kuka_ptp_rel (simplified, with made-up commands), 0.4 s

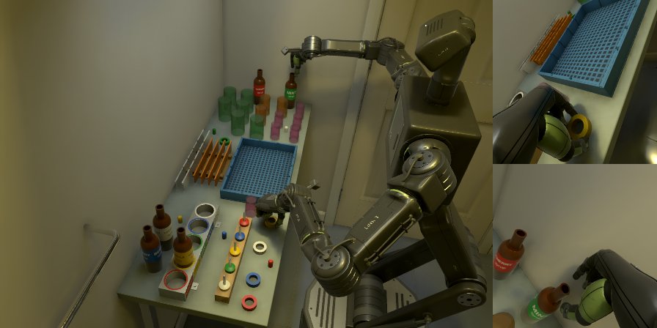R joints 47 81 -47 93 -144 80 -101, 462 -627 192, 8 -19 -98, 41 -89 21, 27, tips 15 18 124, 15 76 125, 6 44 75, -10 40 66, -22 39 60. L joints 54 49 -84 117 35 -52 43, 417 105 18, 0 0 -100, -80 60 0, 22, tips 15 -20 124, 15 -70 125, 7 -44 70, -10 -40 62, -21 -40 56. Torso joints 434. Base. Camera 305 1026 1021, 16 -75 -64, -97 -23 2

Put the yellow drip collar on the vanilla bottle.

R: PTP_REL {A1 -0.05, A2 0.01, A3 -0.03, A4 0.04, A5 -0.03, A6 -0.03, A7 0.08}
R: GRIP(26.7)
L: PTP_REL {A1 8.08, A2 3.89, A3 2.68, A4 4.11, A5 10.13, A6 -4.91, A7 -1.16}
L: GRIP(7.2)
L: SET_middle({middle_x 0.0, middle_y 0.0, middle_z -2.7})
L: SET_ring({ring_x 0.0, ring_y 0.0, ring_z -1.5})
L: SET_little({little_x -0.4, little_y 0.1, little_z -1.6})
